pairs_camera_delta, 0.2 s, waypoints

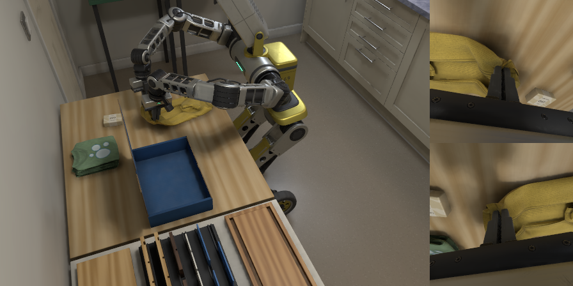R -288 -170 1563, 4 84 55, 87 -30 39, 3. L -244 -108 1503, -16 61 78, -89 25 -38, 3. Base. Camera 1052, -2 -70 -71

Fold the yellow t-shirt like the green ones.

R: position x=+10 y=-14 z=-6 rotation rx=-1.4 ry=-1.4 rz=+0.8 grip=-3 | L: position x=+10 y=-14 z=-7 rotation rx=-0.9 ry=-0.6 rz=+2.0 grip=-2 | base forward=+0 left=+0 turn_left=+0.0
